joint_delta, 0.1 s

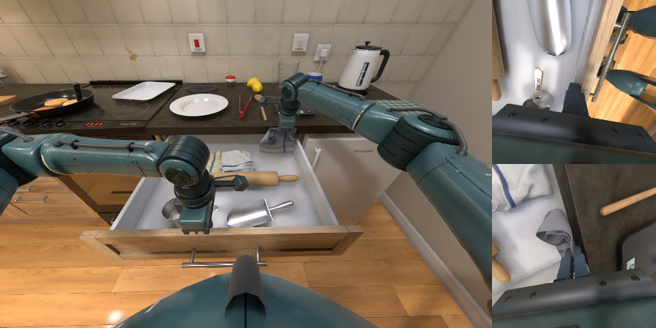R joints 89 17 -84 52 71 -73 -52, 699 -140 141, 43 0 -90, 90 -1 43, 4. L joints 89 35 -89 131 87 -91 6, 314 92 102, 4 0 -100, -100 0 -4, 0. Torso joints 297. Base. Head 0 41. Camera 114 0 473, 75 0 -66, 0 -100 0

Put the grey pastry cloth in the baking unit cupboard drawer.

R491497499493495510498496 L500500500500502500498500 B500500500 E501500
